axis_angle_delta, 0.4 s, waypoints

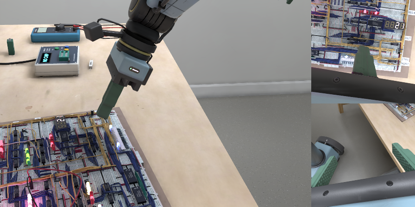R 443 -65 233, -19 76 -62, 85 44 29, 110. L 527 479 76, 24 38 -89, 75 -65 -7, 0. Camera 99 929 414, 51 -73 -46, -81 -58 3

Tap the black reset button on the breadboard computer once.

right position: 0.0 0.0 0.0
left position: 1.1 1.5 -1.0; rotation: 0.04 -0.50 -0.87 0.1; gripper: 0.0
